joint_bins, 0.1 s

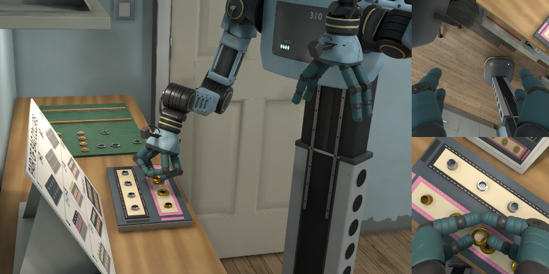R joints 5 14 -22 109 6 -85 111, 484 -160 907, 42 2 -91, 7 -100 1, 0, tips 19 -5 109, 19 8 109, -19 17 108, -19 -17 109. L joints 126 65 -110 109 108 -98 133, 431 290 1209, 0 0 -100, 0 -100 0, 112, tips 19 66 131, 19 -66 131, -19 -66 131, -19 66 131. Torso joints 816. Base. Camera 1326 813 1494, -68 -65 -34, -70 71 5

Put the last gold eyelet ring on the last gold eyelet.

139 120 121 113 130 132 120 1 128 128 128 128 128 128 128 128 128 128 128 128 128 128 128 128 128 128 128 255 128 128 128 128 128 128 128 128 128 128 128 128 128 128 128 128
